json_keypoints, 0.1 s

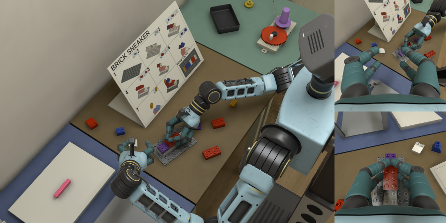R 438 174 60, 21 79 -58, 97 -26 0, 0, tips 19 -5 130, 19 8 130, -19 23 131, -19 -22 131. L 457 338 209, 41 -71 -57, -86 -50 1, 44, tips 19 30 131, 19 -30 131, -19 -31 131, -19 30 131. Base. Camera -39 832 1446, 34 -45 -83, -82 -58 -2
{"right": {"points": [412.3, 79.2, 128.7, 428.1, 176.6, 59.6, 447.4, 171.4, 59.5], "thumb": [18.6, -5.2, 130.1], "index": [18.6, 7.8, 130.3], "middle": [-18.6, 22.5, 130.7], "ring": [-18.6, -21.8, 131.1]}, "left": {"points": [407.6, 422.6, 277.6, 429.1, 321.3, 209.1, 484.7, 353.8, 208.7], "thumb": [18.6, 30.1, 131.2], "index": [18.6, -30.5, 131.3], "middle": [-18.6, -30.6, 131.3], "ring": [-18.6, 30.4, 131.3]}, "base": [0.0, 0.0, 0.000]}

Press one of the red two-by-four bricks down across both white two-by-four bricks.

{"right": {"points": [412.5, 79.3, 127.8, 427.2, 176.9, 58.6, 448.6, 171.1, 58.5], "thumb": [18.6, -12.2, 131.1], "index": [18.6, 12.8, 130.3], "middle": [-18.6, 21.5, 130.7], "ring": [-18.6, -20.8, 130.1]}, "left": {"points": [407.8, 422.7, 277.5, 429.3, 321.3, 208.9, 485.0, 353.9, 208.5], "thumb": [18.6, 29.9, 131.2], "index": [18.6, -31.3, 130.9], "middle": [-18.6, -30.2, 131.2], "ring": [-18.6, 30.4, 131.2]}}
